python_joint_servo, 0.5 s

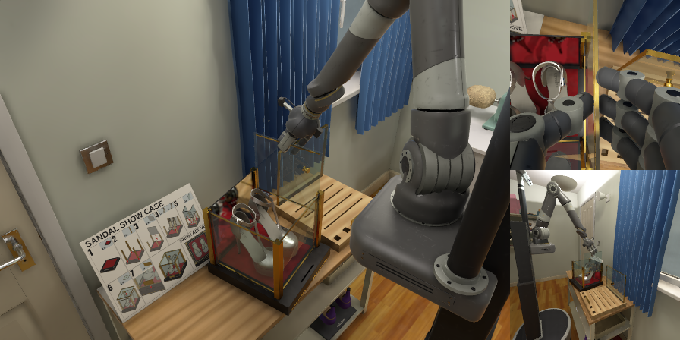R joints 49 20 30 134 -124 1 -174, 550 -156 1142, 51 -6 -86, 4 -100 9, 0, tips 0 -12 176, 30 10 178, 0 10 178, -30 10 178. Torso joints 963. Base. Camera -90 733 1814, 54 -61 -57, -77 -64 -4
arm.servo_j([0.856, 0.345, 0.516, 2.336, -2.169, 0.025, -3.031])
arm.gripper.move(0.000)
arm.move_thumb(0.000, -0.012, 0.176)
arm.move_index(0.030, 0.010, 0.178)
arm.move_middle(0.000, 0.010, 0.178)
arm.move_ring(-0.030, 0.010, 0.178)
torso.move(0.963)
base.move(0.000, 0.000, 0.000)

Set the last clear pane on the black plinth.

arm.servo_j([0.988, 0.614, 0.663, 2.339, -2.596, 0.319, -2.880])
arm.move_thumb(0.000, 0.008, 0.166)
arm.move_index(0.030, -0.002, 0.173)
arm.move_middle(0.000, 0.000, 0.173)
arm.move_ring(-0.030, -0.002, 0.173)
